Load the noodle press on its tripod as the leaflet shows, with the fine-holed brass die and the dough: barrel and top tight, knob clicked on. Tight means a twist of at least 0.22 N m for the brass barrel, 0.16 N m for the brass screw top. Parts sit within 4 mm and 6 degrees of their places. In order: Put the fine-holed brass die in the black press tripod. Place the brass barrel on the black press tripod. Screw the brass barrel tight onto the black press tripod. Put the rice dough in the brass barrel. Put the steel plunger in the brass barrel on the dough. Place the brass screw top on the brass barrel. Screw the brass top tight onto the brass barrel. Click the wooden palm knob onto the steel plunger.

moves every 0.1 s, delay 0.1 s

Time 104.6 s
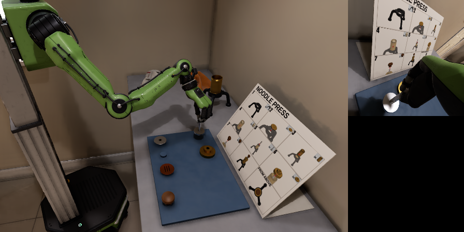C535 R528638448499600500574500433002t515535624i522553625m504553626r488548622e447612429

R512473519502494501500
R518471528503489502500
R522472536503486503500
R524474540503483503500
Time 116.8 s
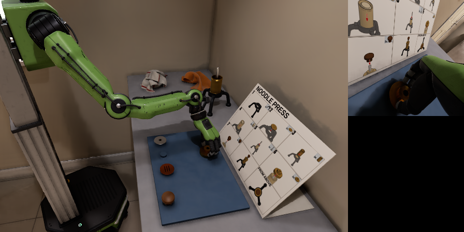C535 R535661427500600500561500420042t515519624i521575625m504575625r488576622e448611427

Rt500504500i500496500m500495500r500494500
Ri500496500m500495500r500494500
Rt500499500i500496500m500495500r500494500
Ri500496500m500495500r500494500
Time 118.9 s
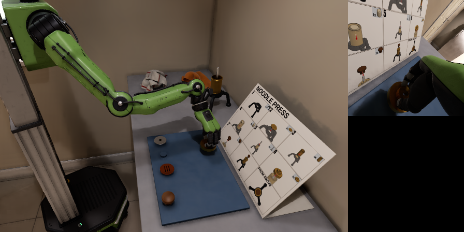C535 R535651427500600500553500415027t515523624i521565625m504565626r488559621e450608426

R500488505500500501500m501494498
R502476511500499501500
R506468523502494502500
R509468534503490503500
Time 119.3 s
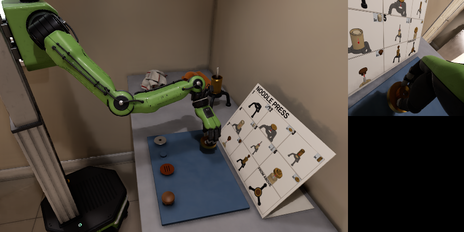C535 R535647429499600500553501415027t515523624i522565625m504565626r488559621e451607427

R511471542504485504500
R512475545504483503500
R512478545503481503500
R511480545503481502500
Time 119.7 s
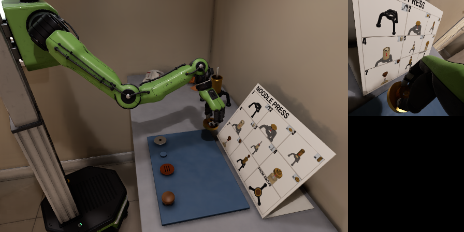C535 R539635445494600504568507427027t515523624i522565625m504565626r488559621e457604436

R510480544503481501500
R510480544502481500500
R510479544502480499500
R509478543501481498500
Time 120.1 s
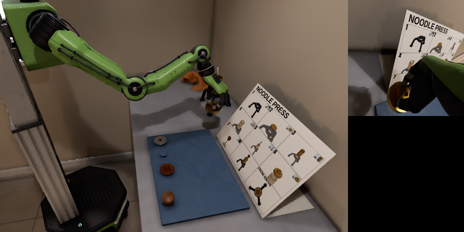C535 R543627463490599505585511449027t515523624i522565625m504565626r488559621e461601447

R508477542501481498500
R507476542500481498500
R506475542500481497500
R505474542500481496500
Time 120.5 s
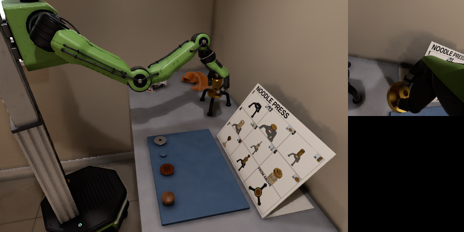C535 R546618480491600504596509475027t515523624i522565625m504565626r488559621e464597458

R504472541499482495500
R503471538499483495500
R502474531499486496500
R501478524499489497500
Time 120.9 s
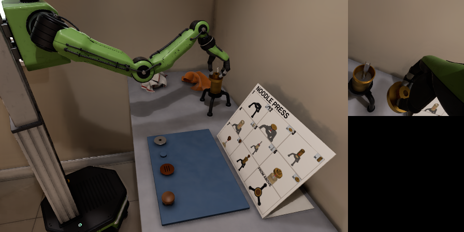C535 R548607497497600501600503501027t515523624i522565625m504565626r488559621e465592468

R500487513499494498500
R500495505500498499500
hold
hold
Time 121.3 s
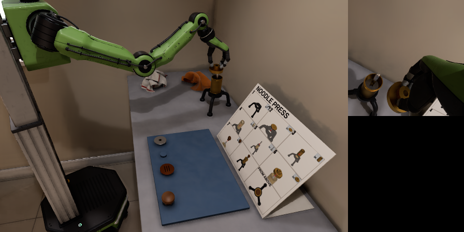C535 R548601503500600500599500511027t515523624i522565625m504565626r488559621e466588472

B501500501
B509500509
B521500522
Rt501512498i499494498m500493497 B528501533
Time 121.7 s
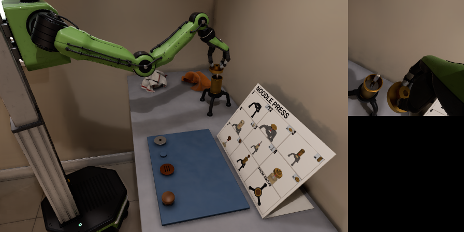C535 R548601504500600500599500511027t515523624i522565625m504565626r488559621e467588473

R504503505 B524501533
hold
R495495496
R493493492
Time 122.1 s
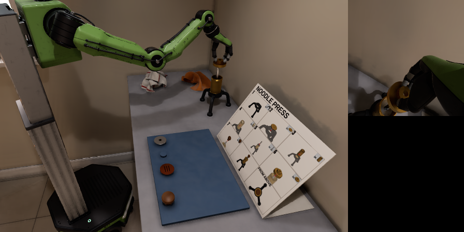C535 R556603525499600499598501519027t515523624i521564625m504565625r488559621e475588486

hold
hold
hold
hold
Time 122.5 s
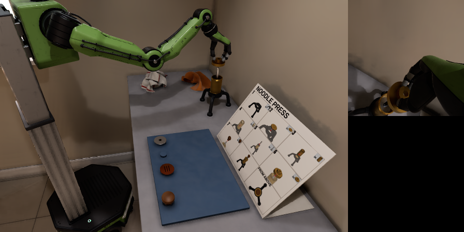C535 R554601522500600500598500518027t515523624i521564625m504565625r488559621e474588486

hold
hold
hold
R501493501
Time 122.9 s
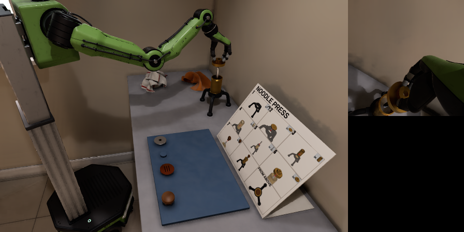C535 R554601522500600500598500518027t515523624i521564625m504565625r488559621e474588485

R501485501500499500500
R500479500
R499482500500499500500
R500489500
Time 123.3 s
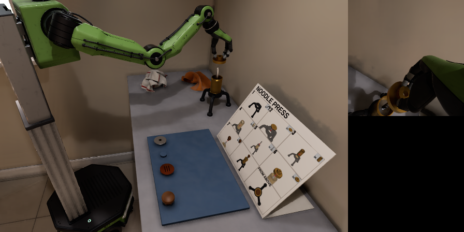C535 R554596523500600500598500519027t515523624i521564625m504565625r488559621e475585486

hold
R500499500t500513497
hold
hold
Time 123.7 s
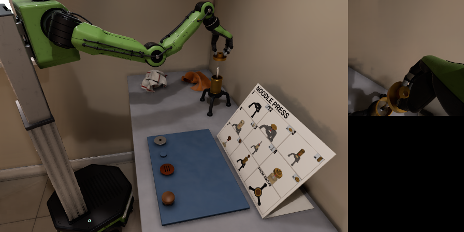C535 R554594523500600500598500520027t515523624i521564625m504565625r488559621e476584487

hold
R499499500
hold
hold
R499501499
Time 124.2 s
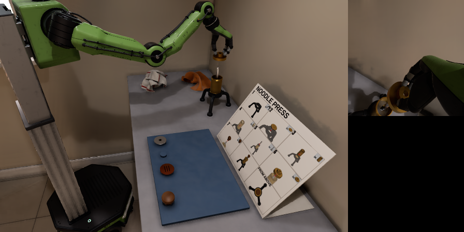C535 R554594523500600500598500520027t515523624i521564625m504565625r488559621e476584487

R499508500e500509500
R499515500e500516500
R500519500e501519500
R500514500e501514500
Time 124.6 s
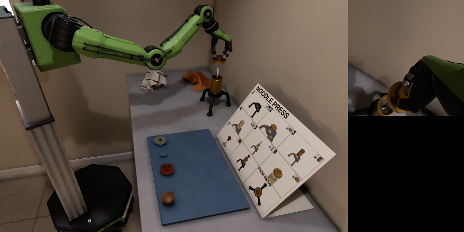C535 R554598523500600500598500520027t515523624i521564625m504565625r488559621e476588487

hold
R499499500
hold
hold
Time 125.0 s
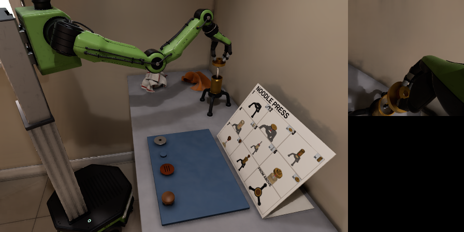C535 R554601523500600500598500520027t515523624i521564625m504565625r488559621e476591487

hold
R500508500498498500500
R499515501496495500500
R499516501
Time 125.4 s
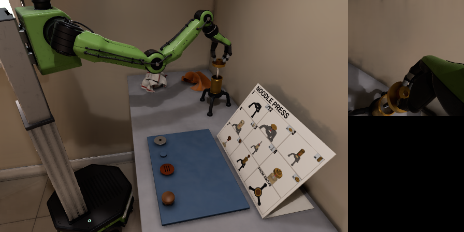C535 R554603523500600498598500522027t515523624i521564625m504565625r488559621e476592487

R500513501
R500511500
R499510500500501500500
R499506500
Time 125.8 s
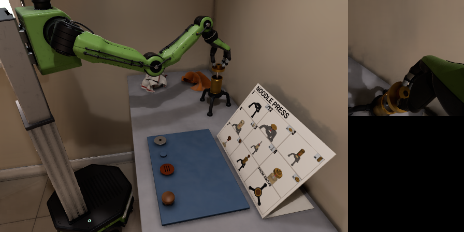C535 R554609523500600496597501524027t515523624i521564625m504565625r488559621e474595486

hold
R500499500
hold
R500500500
R500507500
R500516499t499512497i500495499
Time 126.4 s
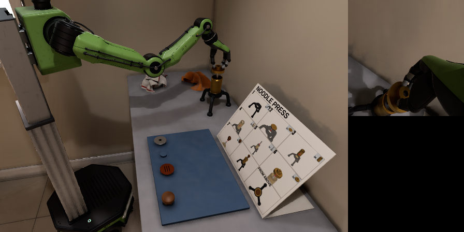C535 R554610523500600497597501523027t515523624i521564625m504565625r488559621e474596486

R500520499
R500518500500501500500
R499513500
R499509500
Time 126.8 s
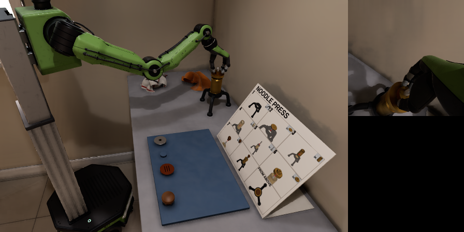C535 R554618523500600496597501523027t514523624i521564625m504565625r488559621e473599485

R499504500
R500502500
Rt501513497m501493497
hold
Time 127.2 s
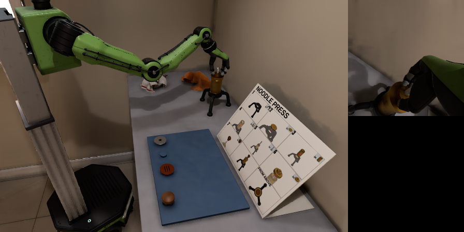C535 R554620523500600497597501522027t514523624i521564625m504565625r488559621e472600485

R500502500t501510498i500497499m500495498
Rt500503500i500499500m500498500
Rt500499500i500501500m500501500r500501500
Rt500498500i500502500m500502500r500503500
Rt500497500i500503500m500503500r500504500
Rt500496500i500504500m500504500r500505500
Rt500489500i500516500m500513500r500518500
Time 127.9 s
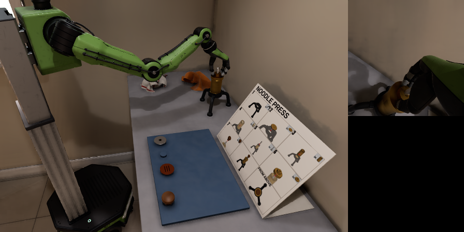C535 R554620523500600497597501522032t514520624i522566625m504568625r488563621e472601484

Rt501483500i499528499m500520500r500525500
Rt501480500i499536497m500522500r500522501
Rt501487500i499519499m500516500r500518500
Ri500503501
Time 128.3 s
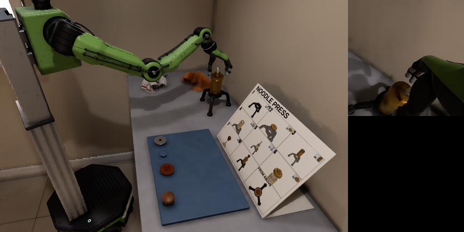C535 R554620523500600496597501522080t515500625i521600624m504591626r487589622e472601484

Rt500499500i500494502
R500501498500501499500
R503507492503504495500
R506512486505506491500
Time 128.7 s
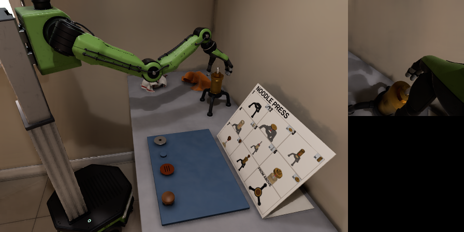C535 R554621522501600497598500521084t515497625i521596625m504596625r487596622e472601484

R508510495504503493500
R508504509502498497500
R506500518500495500500
R503501520500495500500t502504501
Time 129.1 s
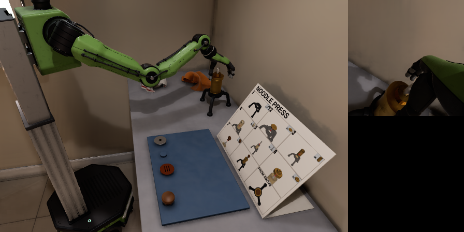C535 R558624522509600502598491519088t513493623i521596625m504596625r487596622e470605481

R504500519500495500500t503507501
R507500516500496500500t502510502
R510500514500496500500t501511502
R513500512500497499500t499511502
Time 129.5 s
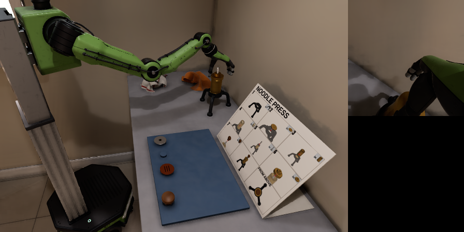C535 R559624529508600502596492525089t518492624i521596625m504596625r487596622e471601486

R515500509500497499500t497511501
R517500506t495509501
R518501501t493507500
R518500497500499500500t492504500
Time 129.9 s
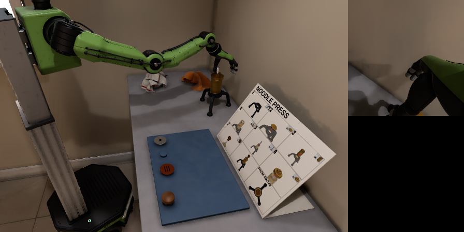C535 R565624533508600503595491528079t520502625i521596625m504596625r487596622e474594490

R517500493t491501500
R515501489499500500500t490497499
R512501485499501500500t491494499
R509501482500503500500t492491499
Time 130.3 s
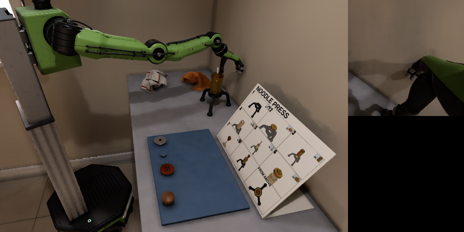C535 R572624531508600502596491528073t516508625i521596625m504596625r487596622e477582491

R504501480500504500500t493488498
R501501478500505500500t496486498
R497501479500506500500t499485497
R492500481500506500500t502486498
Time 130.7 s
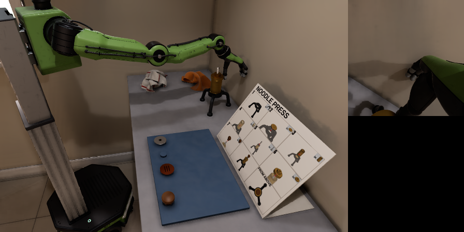C535 R574624522509600502597491522078t509503625i521596625m504596625r487596622e479583487

R486500484499505501500t504488498
R483500488500505501500t505490498
R481500493500504500500t507493499
R481500497t508495500
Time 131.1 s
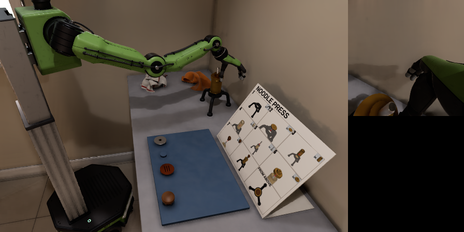C535 R569624516509600501599491515087t508494623i521596625m504596625r487596622e476594482

R482500500t510497500
R482500504t511500501
R484500508500499501500t510503501
R486500512500498501500t509505501
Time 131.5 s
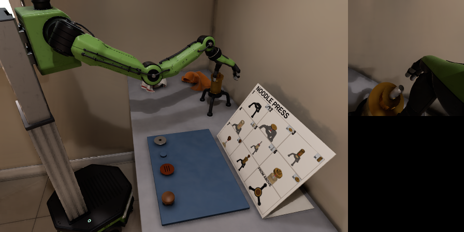C535 R562624516509600501599491514092t513489623i521596625m504596625r487596622e473602479

R490500515500497501500t508507501
R493500517500496500500t507507501
R497500518500496500500t506508501
R501500519500495500500t503508501
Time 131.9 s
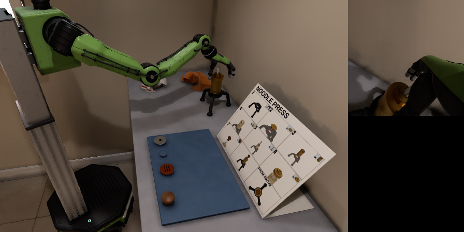C535 R558624522509600501598491520089t519492623i521596625m504596625r487596622e471605481

R505500518500496500500t500508501
R507500516500496500500t498507501
R509500514500496500500t496507501
R512500512500497500500t494507502
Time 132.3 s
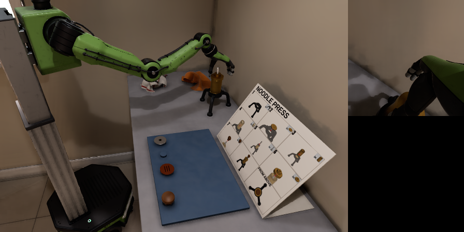C535 R559625530508600502596492526085t522496624i521596625m504596625r487596622e471602486

R515499509500497500500t493507501
R517500506t492506501
R517500501t491505500
R518500497t490502500
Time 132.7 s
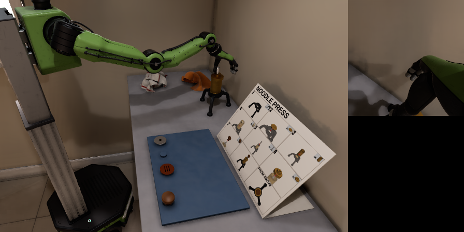C535 R565625533508600502595492529080t521501625i521596625m504596625r487596622e474593490

R517500492t489500500
R515500489t489497499
R512500485500501500500t489494498
R509500483500502500500t491491498
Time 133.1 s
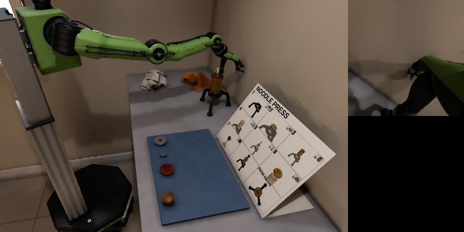C535 R572624531508600502596492528074t515507626i521596625m504596625r487596622e477582491

R504500488t493489498
Rt496486498
Rt500485497m499503499
Rt502484497m499504499
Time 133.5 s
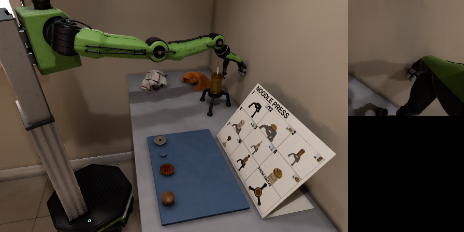C535 R573624527509600502596491527074t509506625i521596625m505593626r487596622e479580489

Rt503483497
Rt504482497m498506499
R500502497500501500500t505482497m498507499
R499502490500503500500t505483496m498508498
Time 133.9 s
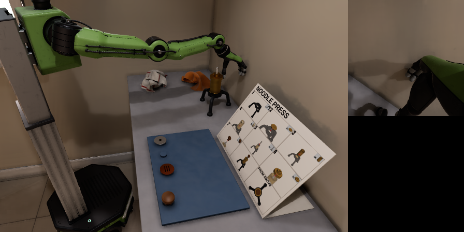C535 R574624527509600502596491527078t510501624i521596625m504592626r487596622e479579489

R499503482500506500500t506484496
R496504478500507501500m499506498
R492504480500506501500t502489497m499504499
R486503485500506501500t502492498m500499501
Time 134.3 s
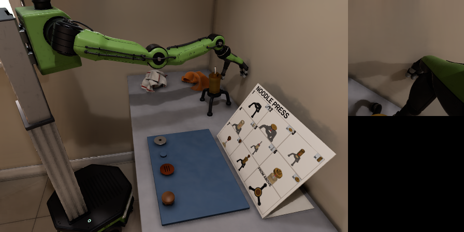C535 R574624520509600502598491520089t514494623i521596625m503600624r487596622e478586486

R482502490500505500500t504494498m501496501
R480499495500504500500t508494498m501496501
R479498498
R481498502t510497499
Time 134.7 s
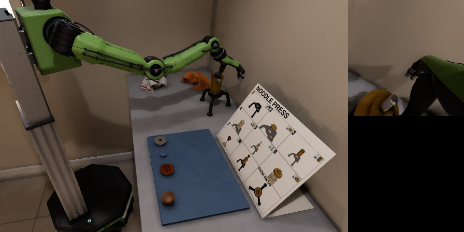C535 R567625515509600501599491514091t510491621i521596625m504597625r487596622e475596481

R483499505500500500500t511499500m500499500
R485499508500499500500t510501501
R486499512500498501500t508503501
R489500515500497501500
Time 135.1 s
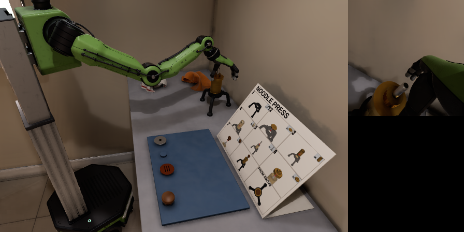C535 R561625518509600501598491516094t518487621i521596625m504596625r487596622e472603479

R493500517500496500500t502503501
R497500517500496500500t500503501
R499499518500495500500t498503501
R503499518500496500500t497504501
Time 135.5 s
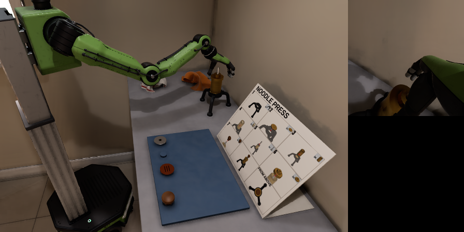C535 R558625524509600502597491522091t520490622i521596625m504596625r487596622e470604482

R506500517500496500500t497504501
R509500515500496500500t496504500
R512501512500497500500t496505500
R515500509500498500500t495505500
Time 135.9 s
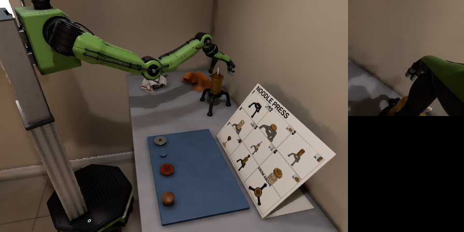C535 R560625531508600502596492527089t519492622i521596625m504596625r487596622e471600487

R517500506500498500500t494505501
R519500502t492505501
R519500497500499499500t491505500
R518500492t490504500
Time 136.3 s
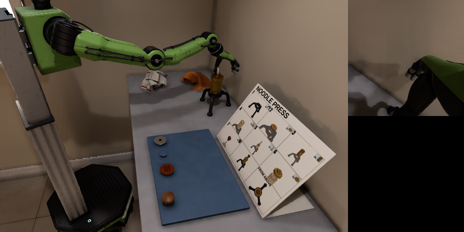C535 R567625534508600503595492529084t520497623i521596625m504596625r487596622e475590491

R516501487t489502500
R513501483500501500500t489499500
R509501481500503500500
R505501479500504500500t494494499
